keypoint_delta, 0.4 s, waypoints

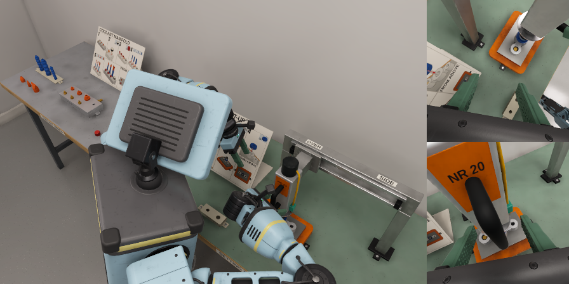R 179 996 682, 64 62 45, 57 0 -82, 70. L 81 967 873, 39 91 -15, -36 0 -93, 60. Base. Camera 1248, -2 71 70, 100 3 0

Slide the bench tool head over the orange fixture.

R500500500500500499501500499 L500500500500500500500500500 B483495500
